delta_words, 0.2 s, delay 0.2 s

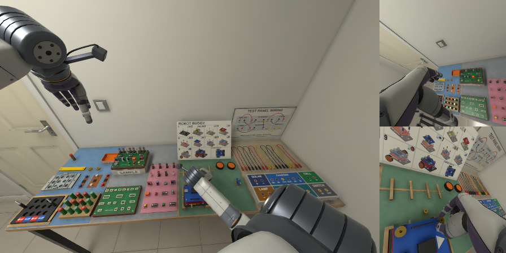R 69 695 423, 0 100 0, 59 0 81, 5, tips 16 33 124, 16 62 125, 7 44 66, -9 40 59, -21 40 54. L -335 199 365, 0 100 0, 61 0 -80, 96, tips 15 12 123, 21 -106 124, 4 -106 125, -13 -107 122, -28 -104 102. Base. Camera 787, 0 57 82, 100 0 0

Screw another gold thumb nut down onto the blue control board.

R right 2 up 1 near 2 ccw 54 open 4t500497500i500503500m500500503r500500501l500500500 L right 3 up 1 near 1 tipaway 0 B500500500
